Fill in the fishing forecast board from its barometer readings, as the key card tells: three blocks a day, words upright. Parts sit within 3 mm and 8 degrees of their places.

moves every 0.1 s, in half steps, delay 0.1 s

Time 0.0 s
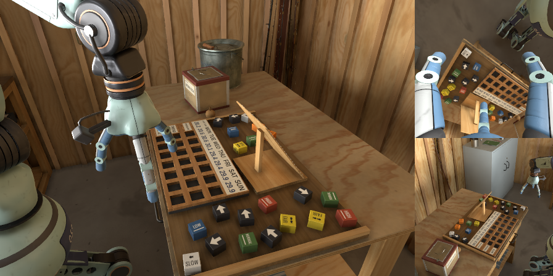C532 R467578356500600500461500592142t500418647i571541647m429541647e390488387

hold
B505500496
B518500488
B534501477
B546501469
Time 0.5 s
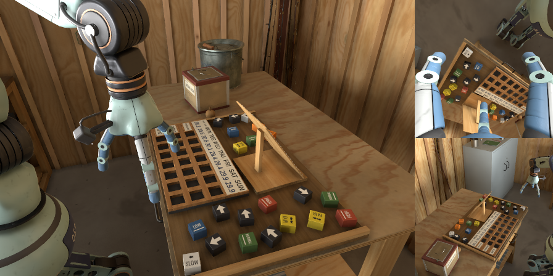C532 R469578355500600500464500593142t500418647i571541647m429541647e393488388

B549501467
B542500472
B529500480
B512500491
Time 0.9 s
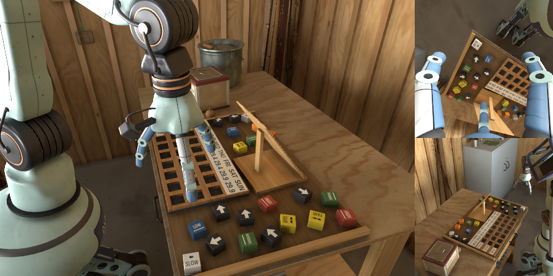C532 R486578356499600500472500596142t500418647i571541647m429541647e412488395

hold
hold
hold
hold
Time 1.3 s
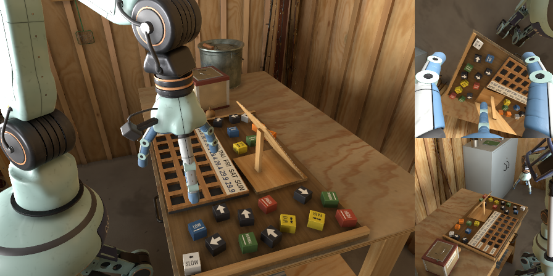C532 R486578355500600500473500596142t500418647i571541647m429541647e414488396

hold
hold
R515494509500512500500
R534488520500528500500
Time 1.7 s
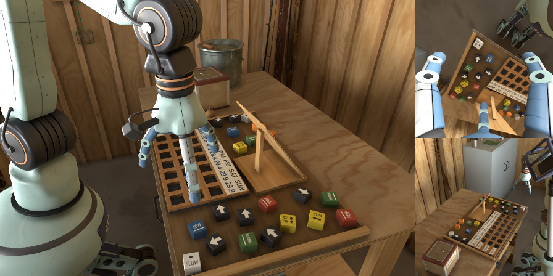C532 R486578355500600500473500596142t500418647i571541647m429541647e414488396

R554482532500544500500
R568476540500556500500
R580474546502564500500
R583472549502570500500
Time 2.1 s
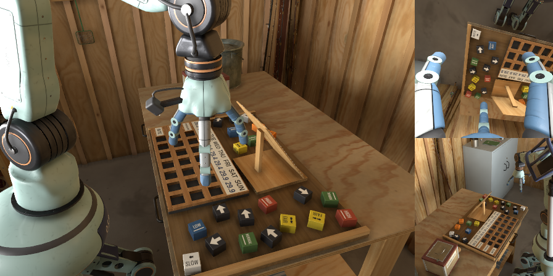C532 R497574362499600499504501600142t500418647i571541647m429541647e420489394

R584472553502572500500
R583474557500572500500
R580478562500572498500
R575484568501572498500
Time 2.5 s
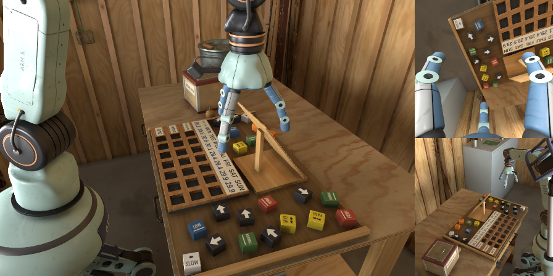C532 R518567375499600499559501580142t500418647i571541647m429541647e432492391

R568488573502572500500
R563492579502570500500
R559498584501570498500
R551502588501570498500
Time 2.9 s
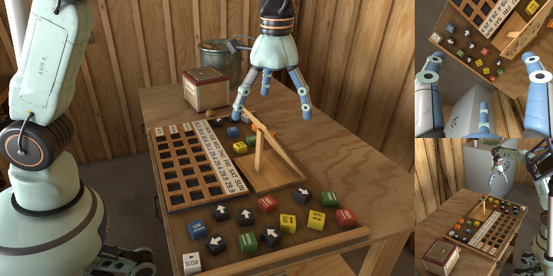C532 R532565391499600499592501539142t500418647i571541647m429541647e445498393

R544508592502572500500
R536512594502572500500
R531516597502572500500
R525520597502572500500
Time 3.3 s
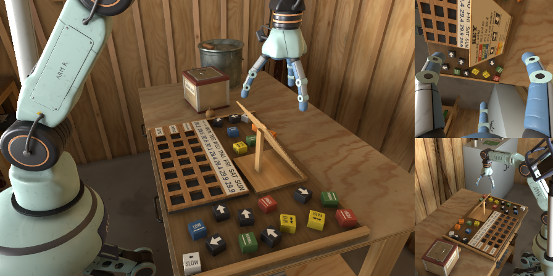C532 R542567412500600500599500486142t500418647i571541647m429541647e455505399

R519522592500568500500
R516520587500562500500
R513516569502550500500
R508512547502536500500
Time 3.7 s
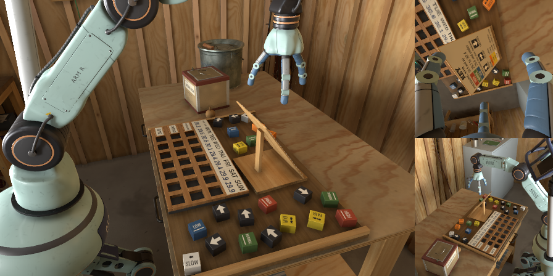C532 R546571431499600499581500441142t500418647i571541647m429541647e462512407

R504506524502518500500
hold
hold
hold
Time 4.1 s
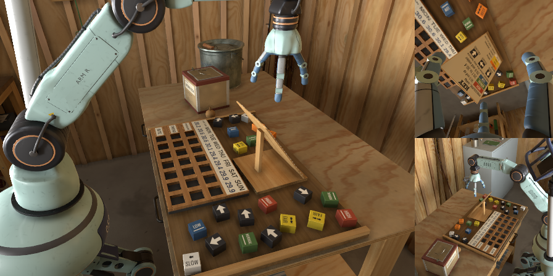C532 R547572436500600500573500432142t500418647i571541647m429541647e464515410

R506498482500510500500t500512500i490494500m510494500
R512498460500524500500
R520496433500538500500t500511500i491495500m509495500
R526496415500546500500t500507499i491495499m509495499
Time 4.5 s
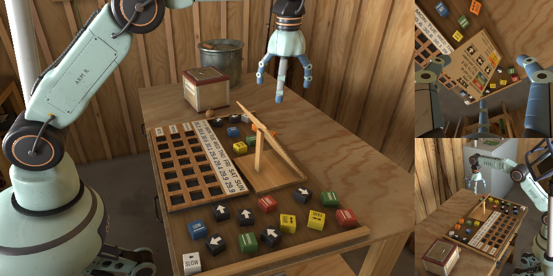C532 R549572430500600501565501424126t500429647i562535647m438535647e465515409

R531504403500554500500t500506500i491495500m509495500
R531518403498556500500t500505500i491495500m509495500
R528540414498556500500t500506500i490494500m510494500
R524564426500558500500t500507500i490494500m510494500
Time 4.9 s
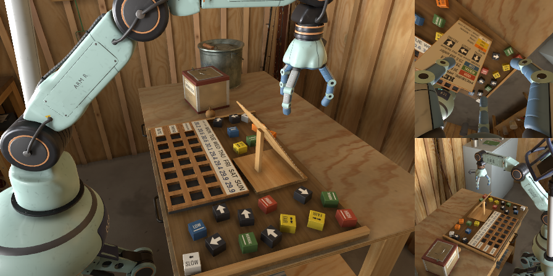C532 R555574410500600500529500404107t500436647i552530647m448530647e468517401

R517584446500558500500t500508500i490494500m510494500
R511598462498558499500t500508500i490494500m510494500
R507602478498556499500t500508500i490494500m510494500
R506602482500556500500t500508500i490494500m510494500
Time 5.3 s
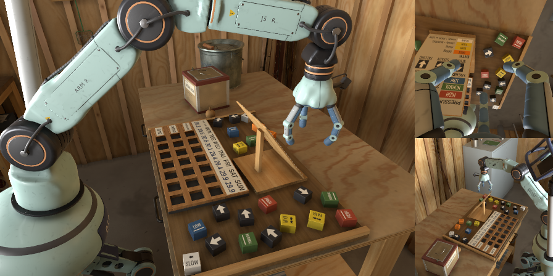C532 R558593399500600500485500401082t500445647i540523647m460523647e472520396

R505602486500556500500t500508500i490495500m510495500
R504602491500554500500t500511500i495497500m505497500
R503586495500538498500t500512500i496498500m504498500
R501568498500522498500t500512500
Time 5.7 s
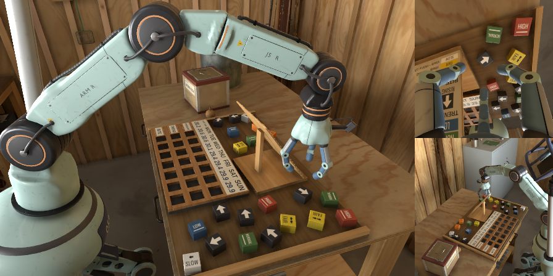C532 R559616396500600500448500415061t500456647i531518647m469518647e476526395

R500550500t500507499i489493497m511494497
R500536500t500504500i499500500m501500500
R500520500500500500500
R500506500
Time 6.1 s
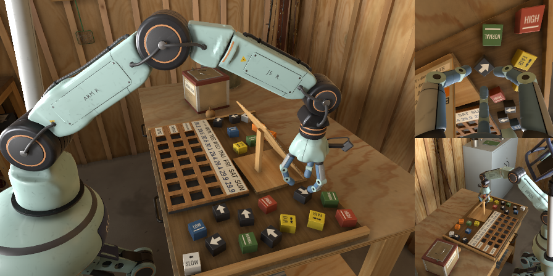C532 R559626396500600500443500418046t500466646i526515646m474515646e479529395

hold
Ri501500500m499500500
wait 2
R500506500500498500500
R500514500
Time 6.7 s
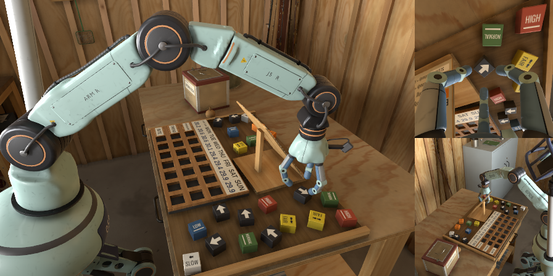C532 R559626396500600500443500418051t500466647i529517647m471517647e479530395

R500522498500498500500
R500526500
R500526500
R500524500t500506500i495497500m505497500
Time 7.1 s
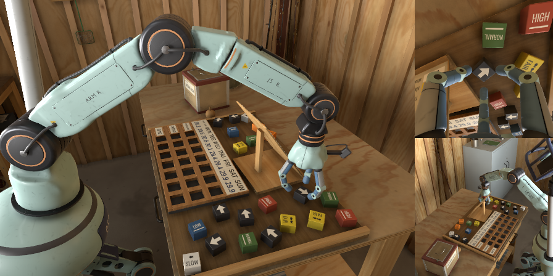C532 R559631396500600500444500417051t500466647i529517647m471517647e480532395

R500516500
R500510500t500506500
Rt500506500i495497500m505497500
Rt500501499i499499499m501499499
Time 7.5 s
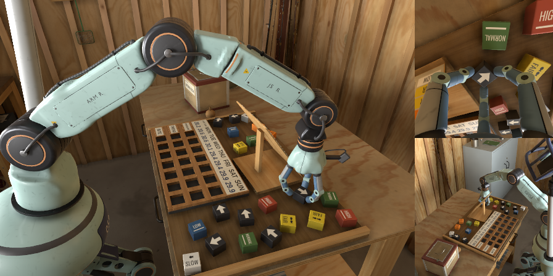C532 R559634396500600500444500417041t500472647i525514647m475514647e481533395

Rt500504498i494497498m506497498
hold
R500496500
R500480500
R498460499
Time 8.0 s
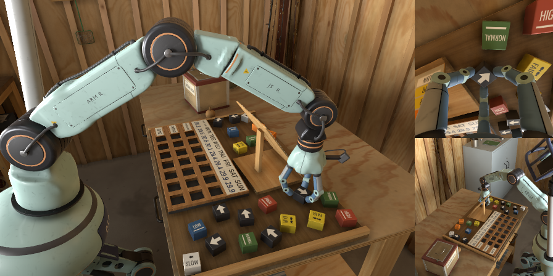C532 R559634396500600500444500417039t500473646i524514647m476514647e481533395

R485440491500496500500
R468428481500492500500
R444444465500484500500
R424468451500474500500
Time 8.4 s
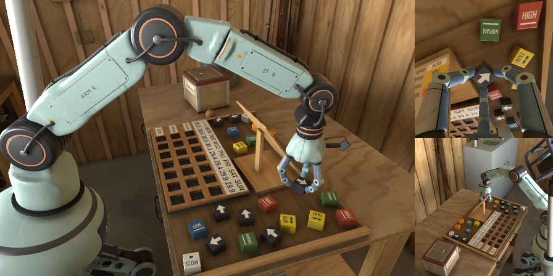C532 R556622394500600500446500416039t500473646i524514647m476514647e476525394

R414488446500468500500
R410496447499464502500
R412500446499464502500
R412500448500464500500
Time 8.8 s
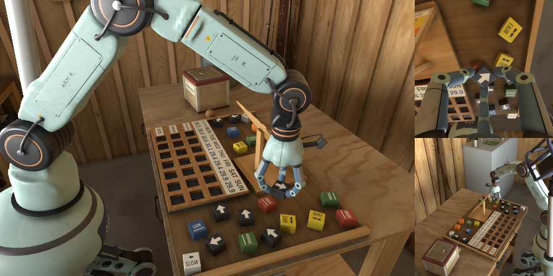C532 R540618384501600500463501407039t500473646i524514647m476514647e463511391

R408500455500462500500
R405500468499462502500
R408500503499464502500
R414500536499464502500
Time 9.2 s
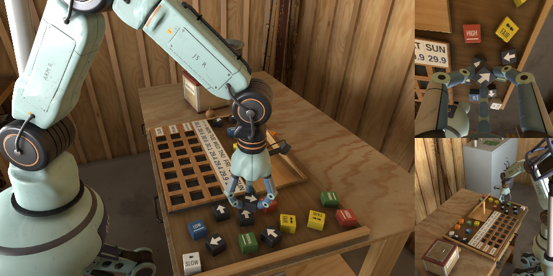C532 R520618374501600501491501400039t500473646i524514647m476514647e451501388

R423500563498464500500
R435500576500464500500
R441498583500464502500
R441500585500464502500
